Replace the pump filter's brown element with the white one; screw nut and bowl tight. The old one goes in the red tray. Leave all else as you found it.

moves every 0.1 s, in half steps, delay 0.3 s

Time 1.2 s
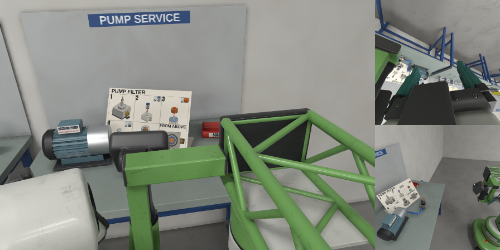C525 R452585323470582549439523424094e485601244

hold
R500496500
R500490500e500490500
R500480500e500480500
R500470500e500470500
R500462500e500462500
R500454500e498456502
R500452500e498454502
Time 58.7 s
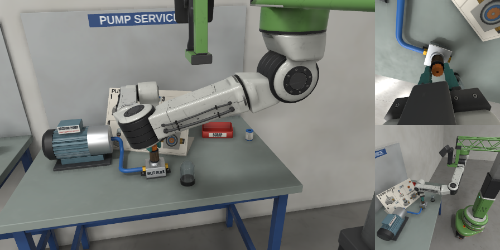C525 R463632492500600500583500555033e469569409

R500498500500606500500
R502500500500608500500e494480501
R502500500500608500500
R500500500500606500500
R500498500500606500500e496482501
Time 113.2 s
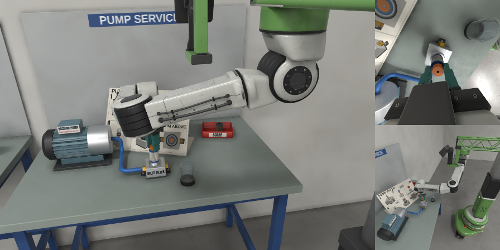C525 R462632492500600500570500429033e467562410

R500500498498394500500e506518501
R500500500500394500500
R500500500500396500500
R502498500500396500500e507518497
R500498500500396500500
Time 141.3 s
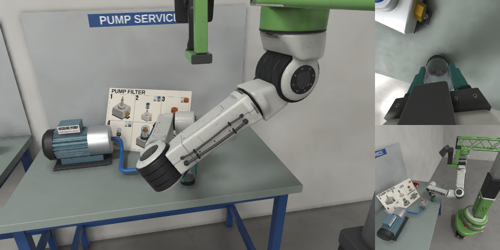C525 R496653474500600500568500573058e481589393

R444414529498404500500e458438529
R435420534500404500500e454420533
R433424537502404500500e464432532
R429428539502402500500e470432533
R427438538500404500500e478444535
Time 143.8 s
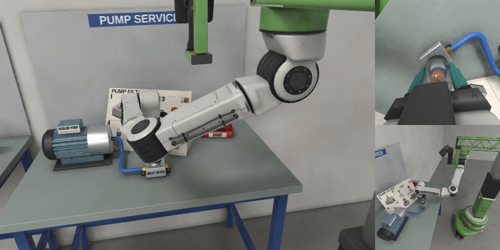C525 R463640492500600500404500529058e474579410

R500502498500604500500
R500502498500608500500e488474500
R500502498500610500500
R500502500500610500500e489474502
R500502500500610500500
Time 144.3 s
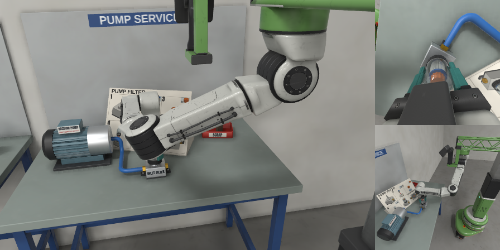C525 R463641492500600500432500573058e472577410

R500502500500608500500
R500502500500608500500e491476503
R500502500500610500500
R500502500500610500500
R500502500500608500500e495484507
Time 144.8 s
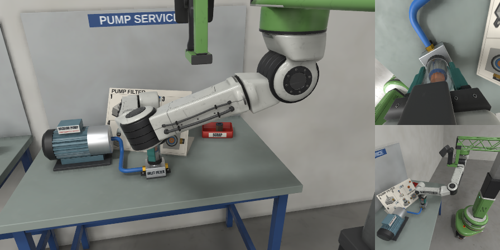C525 R463641492500600500526500597058e470571410

R500502500500608500500
R500502500500608500500e495482505
R500502500500608500500
R500502500500608500500
R502502500500608500500e495484505
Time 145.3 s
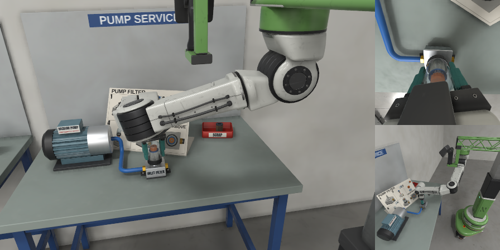C525 R463641492500600500596500529058e468565411

R502502500500610500500
R502502500500610500500
R502502500500608500500e497486506
R502502500500608500500
R502504500500608500500
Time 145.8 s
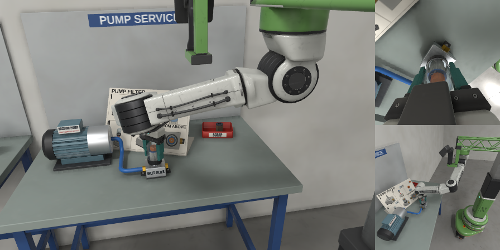C525 R462641492500600500575500434058e467561412

R502504500500608500500e498488502
R502504500500608500500
R502504500500608500500
R502504498500602500500e498490500
R502502498500564500500
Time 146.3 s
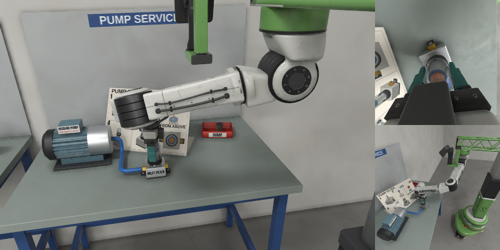C525 R462641492500600500484500401058e466558414

hold
R502502498500504500500
hold
hold
R500498500500500500500
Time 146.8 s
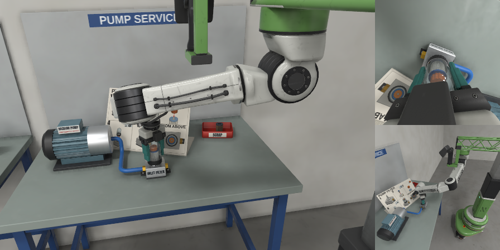C525 R462641492500600500425500434058e466556414

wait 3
R500500500500500500514
R500500500500500500508
hold
hold
R500498500500496500500
R502500498500462500500
R502502498500420500500
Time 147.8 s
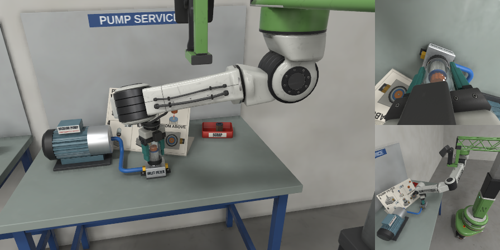C525 R462642492500600500424500435065e466556414

R502502498500398500500e501506494
R500498500500392500500
R500498500500392500500
R500498500500392500500e503510496
R500498500500392500500
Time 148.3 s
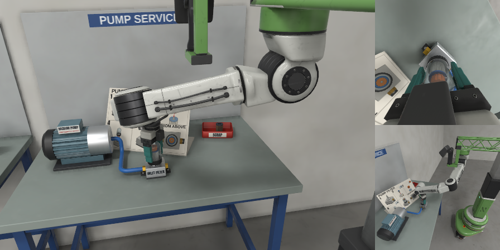C525 R463642492500600500464500407066e466557414

R500500500500392500500e502508498
R500500500500392500500
R500498500500392500500
R502500500500392500500e502512498
R500500500500392500500
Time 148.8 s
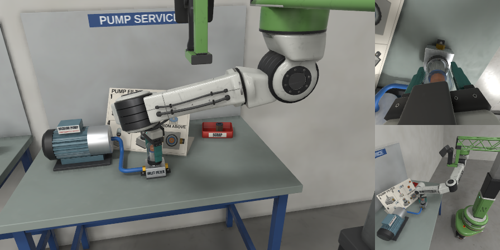C525 R463642492500600500561500421066e467560413

R500498500500394500500
R500500498500394500500e505514497
R500500498500392500500
R500500500500392500500e504514499
R502500500500392498500
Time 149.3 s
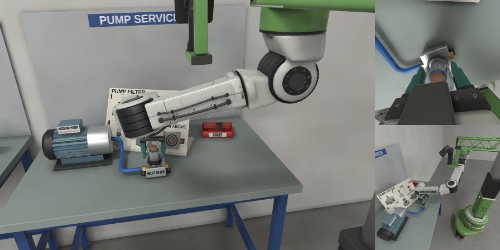C525 R463641492500600500600500509066e468564411

R500498500500392498500
R500500500500392500500e506518501
R500500500498392500500
R502498500500392500500e506518499
R500500500500392500500
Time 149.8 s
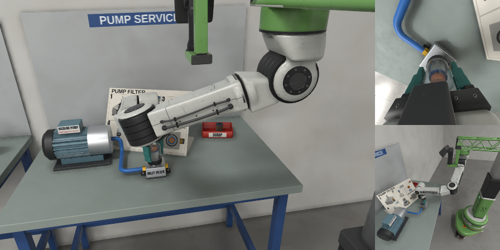C525 R463641492500600500545500589066e469569410

R500500500500394500500e509520497
R500500500500394500500
R500498500500392500500
R502500498500394500500e510524500
R500500500500428500500
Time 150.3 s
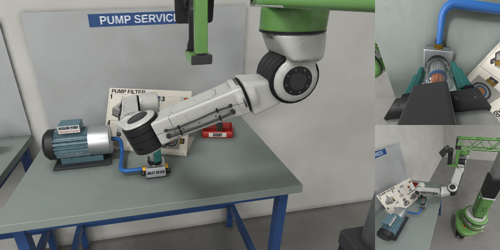C525 R463642492500600500448500585066e471574410

R500498500500472500500
hold
hold
R500500500500500500460
R500500500500500500460
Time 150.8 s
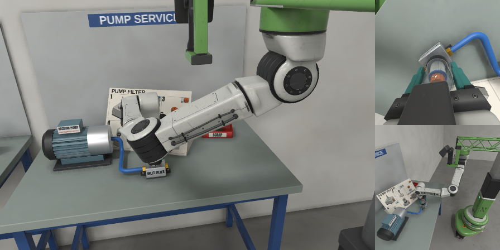C525 R463642492500600500404500529066e473579410

R500500500500500500460
R500500500500500500460
R500500500500500500490
R500500500500500500490
R500500500500504500490
R500500500500538500500
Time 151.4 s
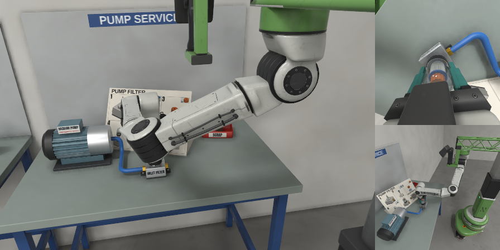C525 R463642492500600500404500529057e473579410

R500500500500580500500e490480500
R500500500500602500500
R500500500500606500500e490474500
R500500500500606500500
R500500500500608500500e490474500
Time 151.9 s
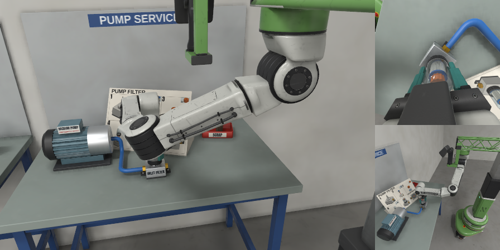C525 R463642492500600500423500564057e472577410

R500500500500608500500
R500500500502608500500
R500500500502608500500e492476501
R500500500502608500500
R500500500502608500500
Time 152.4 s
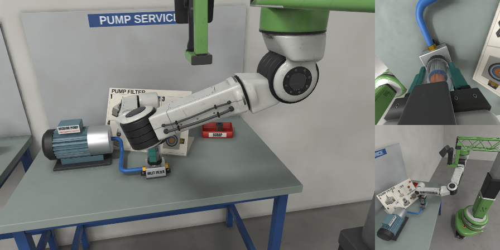C525 R463642492500600500512500599057e470571411

R500500500502608500500
R500500500502608500500e494480499
R500500500502608500500
R502500500500608500500
R502500500500608500500e496484499
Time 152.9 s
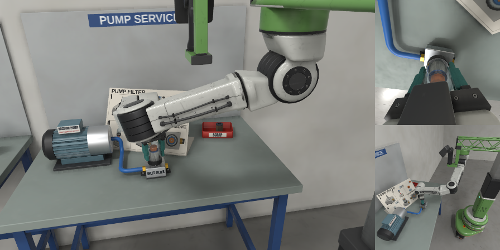C525 R463642492500600500591500542057e468566412

R502500500500608498500
R500500500500608498500
R500500500500608498500e497488504
R502500500500608498500
R502500500500608500500
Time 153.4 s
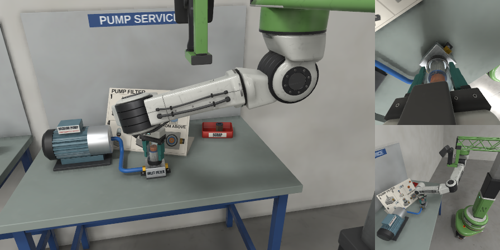C525 R462642492500600500584500445057e467561413

R502500500500608500500e497488504
R500500500500608500500
R500500500500608500500
R500500500500608500500e497488504
R500500500500606500500
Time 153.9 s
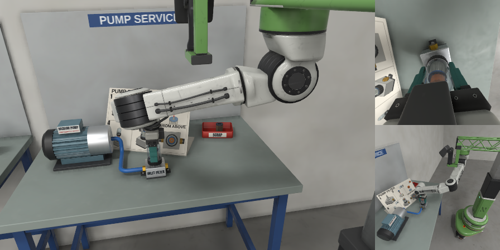C525 R462642492500600500498500400057e466558413

R500500500500572500500
R500500500500528500500
hold
hold
R500500500500500500515
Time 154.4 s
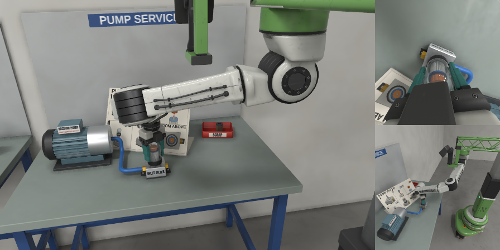C525 R463642492500600500425500434057e466556414

R500500500500500500509
hold
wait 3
R502498498500484500500
R502498498500442500500e500500500
R500500500500406500500
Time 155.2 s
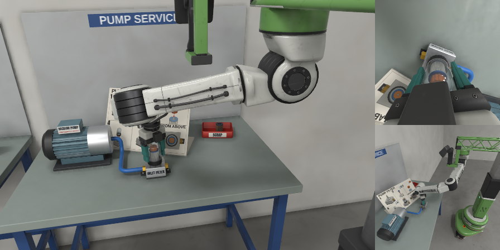C525 R462642492500600500425500434066e466556414

R500500500500394500500
R500500500500392500500e502510500
R500498500500392500500
R500498500500392500500e502508500
R500500500500392500500
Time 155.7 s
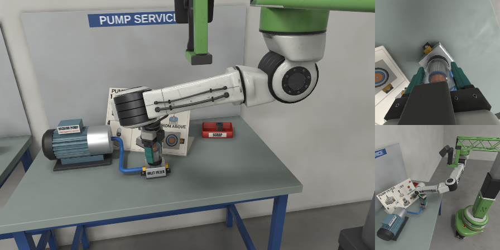C525 R463642492500600500474500403066e466558413

R500500500500394500500e502510498
R500500500500394500500
R500498500500392500500e502510498
R502500498500392498500
R500500498500392500500
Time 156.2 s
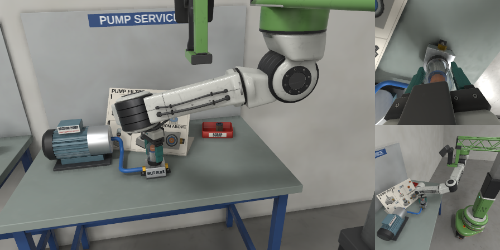C525 R463642492500600500568500427066e467561413

R500500500500392500500e503510496
R500500500500392500500
R500498500500392500500
R500498500500392500500e506520501
R500500500500392500500
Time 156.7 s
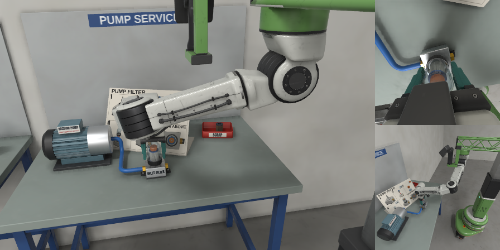C525 R463642492500600500598500519066e468564412

R500500500500392500500e506518499
R502500500500392498500
R500498500500394500500e506516499
R500500500500394500500
R500500500500392500500e507518497
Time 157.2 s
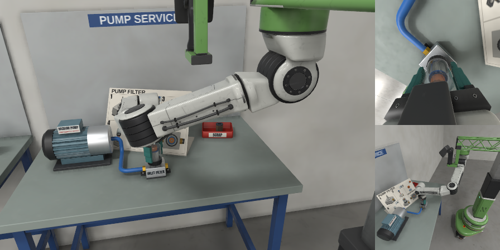C525 R463642492500600500535500594066e469569411

R500500500500392500500
R500498500500392500500
R502498500500392500500e511524498
R500500498500410500500
R500500500500450500500
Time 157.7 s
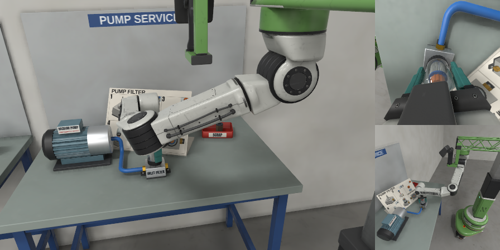C525 R462642492500600500440500580066e471575410

hold
hold
hold
R500500498500502500460
R500500498500500500460
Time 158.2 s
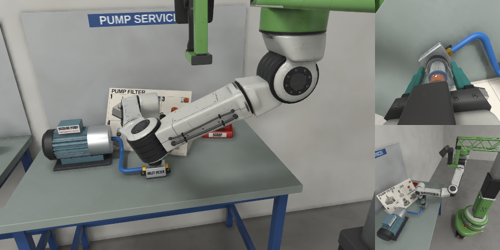C525 R463642492500600500404500529066e473579410

R500498500500500500460
hold
hold
R500500500500500500490
R500500500500500500490
R500500500500500500490
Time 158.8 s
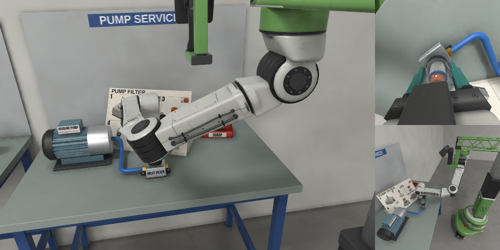C525 R463642492500600500404500529058e473579410

R500500500500516500500
R500500500500556500500e492482501
R500500500500590500500
R500500500500604500500
R500500500500606500500e490476500
R500500500500604500500
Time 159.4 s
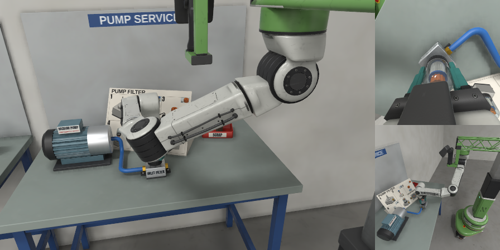C525 R463642492500600500411500546058e473578410

R500500500500604500500e491476503
R500500500500606500500
R500500500500606500500e491478503
R500500500500604500500
R500500500500604500500e493480503
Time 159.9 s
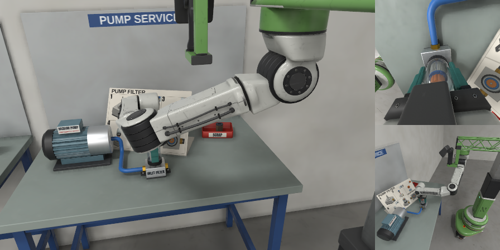C525 R463642492500600500489500599058e470572411

R500500500500606500500
R500500500500606500500
R500500500500604500500e495484505
R500500500500604500500
R500500500500606500500e495482503
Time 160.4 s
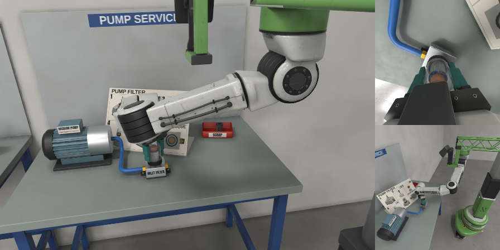C525 R462642492500600500577500564058e468566412

R500500500500606500500
R500500500500604500500
R500500500500604500500e496484501
R500500500500606500500
R500500500500606500500
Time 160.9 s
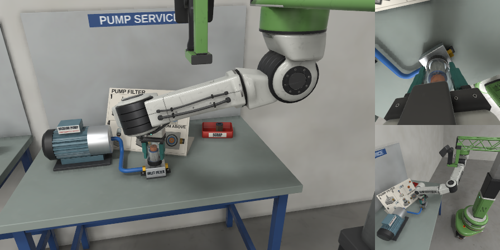C525 R463642492500600500596500471058e467562412

R500500500500604500500e497488504
R500500500500604500500
R500500500500606500500
R500500500500600500500e498488502
R500500500500584500500
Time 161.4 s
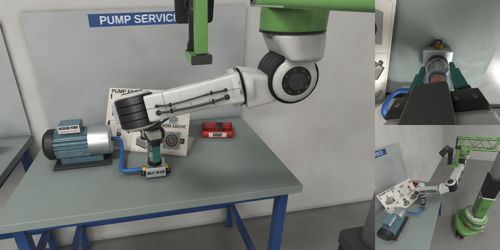C525 R463643492500600500529500404058e466559413

R500500500500566500500
R500500500500550500500
R500500500500540500500
R500500500500532500500
R500500500500526500500
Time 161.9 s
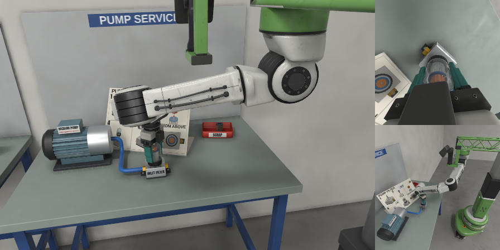C525 R463643492500600500449500414058e466557414

R500500500500520500500
R500500500500514500500e499494506
R500500500500512500500
hold
hold
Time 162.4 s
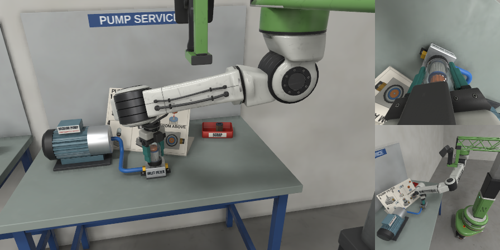C525 R463643492500600500430500429058e466557414

R500500500500510500522
hold
hold
hold
hold
hold
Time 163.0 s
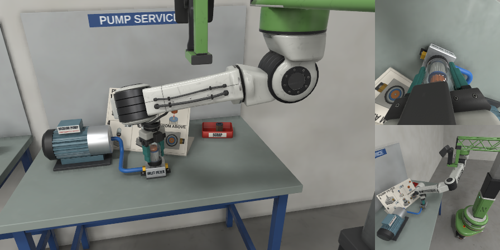C525 R462643492500600500428500431062e466556415

R502490498500498500500
R502468498500488500500
R500444500500476500500
R498424502500460500500e497484481
R502414498504448503500e497480471
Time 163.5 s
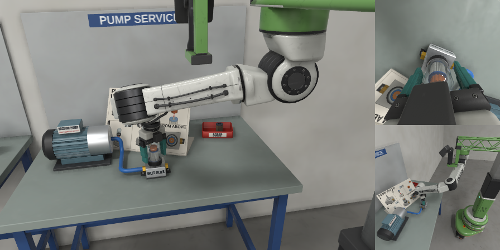C525 R463642492500600500426500433080e466556414

R512416492512446510500e499490455
R519424483521448518500e502494438
R526436476531450523500
R531448473532454526500
R530458477529464519500
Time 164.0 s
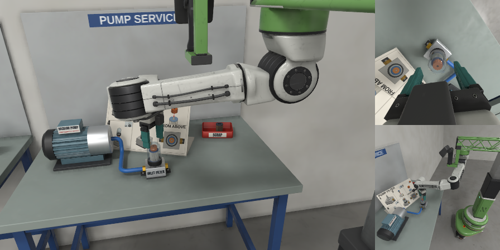C525 R464623491496600504456502410080e465551408

R523472484522474512500
R510486490511486506500
R503496496
hold
hold
